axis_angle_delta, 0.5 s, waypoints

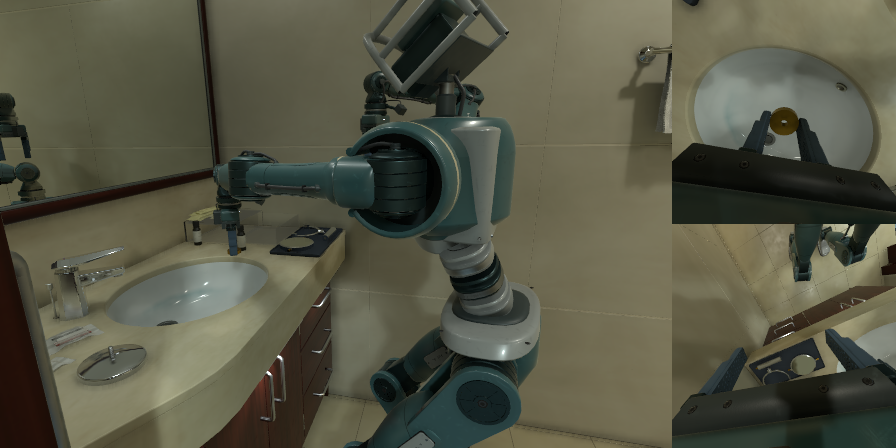R 293 -296 319, 0 0 -100, 0 100 0, 110. L 598 16 78, 0 0 -100, -67 74 0, 37. Base. Camera -138 778 406, 46 -85 -25, -88 -47 -2

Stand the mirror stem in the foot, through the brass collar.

right position: 0.0 0.0 0.0; rotation: 0.21 -0.98 -0.01 0.1
left position: 0.0 0.0 0.0; rotation: 0.01 -0.87 -0.50 0.2; gripper: 2.7
base: 0.7 1.9 12.8
